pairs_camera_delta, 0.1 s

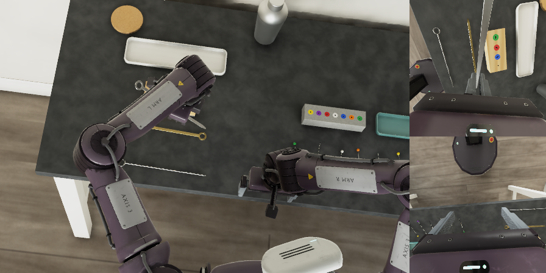R 148 140 1622, -9 38 92, -99 -12 -5, 110. L -61 -67 1741, -13 24 96, 36 -89 27, 7. Camera 1747, 10 -37 -92

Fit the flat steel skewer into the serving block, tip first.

R: position x=+0 y=+0 z=+0 rotation rx=+0.0 ry=-0.1 rz=+0.0 | L: position x=-5 y=-25 z=-10 rotation rx=+3.4 ry=-6.5 rz=+5.7 grip=-7
